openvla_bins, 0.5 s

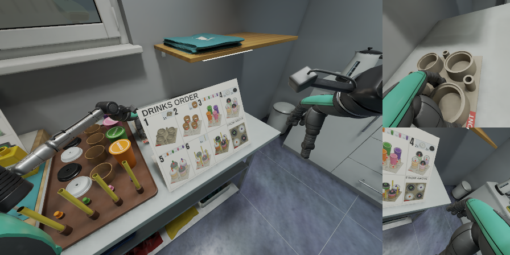R 269 20 348, 4 77 64, 27 -63 73, 96, tips 15 -12 123, 21 106 124, 4 106 125, -13 107 122, -28 104 102. L -215 13 694, 28 78 56, -30 63 -72, 69, tips 16 -6 124, 24 -90 125, 6 -90 125, -10 -42 57, -22 -42 52. Base. Camera 484, -4 -77 -64

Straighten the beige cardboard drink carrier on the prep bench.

128 128 128 128 128 128 255 128 128 128 128 128 128 128 128 128 128 128 128 128 128 128 125 136 133 129 128 128 146 128 128 128 128 128 128 128 128 128 127 127 127 128 127 127 128 128 128
